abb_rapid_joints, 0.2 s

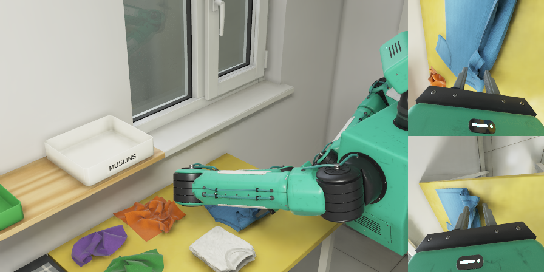R joints 78 40 -119 128 21 -72 13, 477 -143 815, 57 7 -82, -82 -9 -57, 32. L joints 76 25 -112 120 31 -87 23, 496 64 830, 57 6 -82, -81 -7 -58, 40. Torso joints 650. Base. Camera -435 1129 1907, 65 -58 -49, -67 -75 0
T_ROB_R: MoveAbsJ [78.0,40.4,-119.4,128.1,20.9,-72.2,13.4], vmax, fine, tool0;
T_ROB_R: g_MoveTo 32.4;
T_ROB_L: MoveAbsJ [75.8,24.7,-111.6,120.4,30.7,-87.0,23.0], vmax, fine, tool0;
T_ROB_L: g_MoveTo 39.7;
Set_torso [650.3];
Set_base [0.0,0.0,0.0];

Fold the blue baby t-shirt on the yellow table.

T_ROB_R: MoveAbsJ [77.6,40.1,-119.4,126.5,20.7,-70.9,13.0], vmax, fine, tool0;
T_ROB_L: MoveAbsJ [75.4,24.7,-111.8,118.8,30.2,-85.7,22.4], vmax, fine, tool0;
